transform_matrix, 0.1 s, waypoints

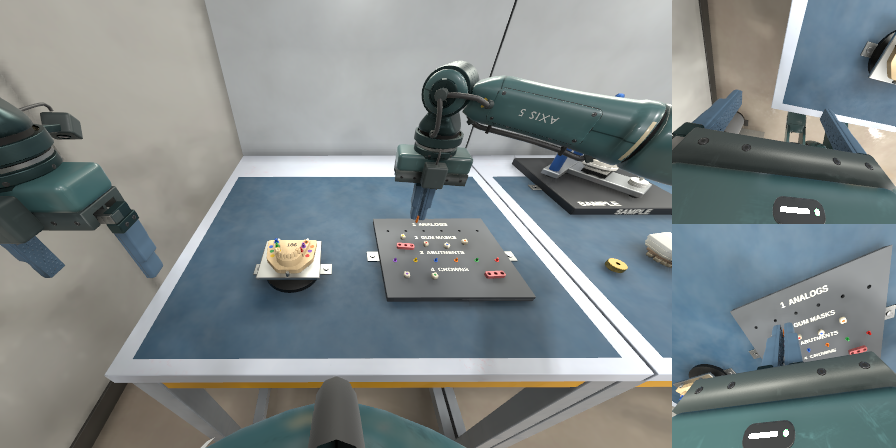R 497 -155 61, -1 0 -100, -14 -99 0, 4. L 311 276 124, 0 0 -100, 0 -100 0, 110. Base. Head 0 40. Camera 114 0 351, 77 0 -64, 0 -100 0
right matrix: 0.991 -0.137 -0.010 0.497 -0.137 -0.991 0.004 -0.155 -0.011 -0.002 -1.000 0.061; gripper: 0.004
left matrix: 1.000 0.000 0.000 0.311 0.000 -1.000 0.000 0.276 0.000 0.000 -1.000 0.124; gripper: 0.110
base: 0.000 0.000 0.000
head: 0.001 0.697

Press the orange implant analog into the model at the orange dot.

right matrix: 0.991 -0.134 -0.007 0.476 -0.134 -0.991 0.003 -0.090 -0.007 -0.002 -1.000 0.085; gripper: 0.000
left matrix: 1.000 0.000 0.000 0.311 0.000 -1.000 0.000 0.277 0.000 0.000 -1.000 0.124
head: 0.005 0.698
